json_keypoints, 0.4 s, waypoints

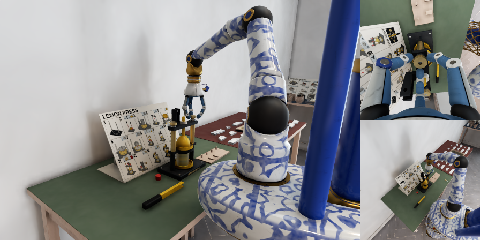R 398 -330 245, 0 0 -100, -59 80 0, 35, tips 0 -25 146, 22 13 147, -22 13 146. Base. Camera 24 691 493, 38 -89 -24, -92 -40 2
{"arm": {"points": [397.8, -330.1, 364.7, 414.3, -352.2, 244.8, 381.7, -308.1, 244.7], "thumb": [0.0, -25.3, 146.4], "index": [21.6, 12.9, 146.8], "middle": [-22.2, 13.0, 146.5]}, "base": [0.0, 0.0, 0.000]}

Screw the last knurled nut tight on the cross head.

{"arm": {"points": [397.8, -330.0, 364.8, 410.9, -348.0, 244.8, 385.0, -312.1, 244.8], "thumb": [0.0, -20.3, 146.4], "index": [16.6, 9.9, 146.8], "middle": [-18.2, 11.0, 146.5]}, "base": [0.0, 0.1, 0.000]}
